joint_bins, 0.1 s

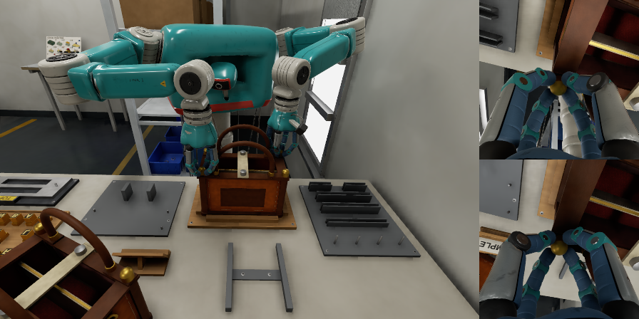R joints 70 49 -61 99 83 -95 23, 472 -202 992, 0 -1 -100, 78 63 0, 16, tips 0 -14 124, 15 0 124, 0 15 124, -15 0 124. L joints 97 27 -90 84 -79 76 22, 462 30 992, -1 0 -100, 63 -78 0, 15, tips 0 13 123, 14 0 123, 0 -15 123, -14 0 124. Torso joints 494. Base. Camera 928 -299 1306, -78 34 -53, 39 92 3

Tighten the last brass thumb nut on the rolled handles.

128 128 128 128 128 128 128 0 128 135 122 119 128 117 128 119 117 137 128 117 128 128 128 128 128 128 128 0 128 126 126 126 128 125 128 130 125 131 128 125 128 128 128 128
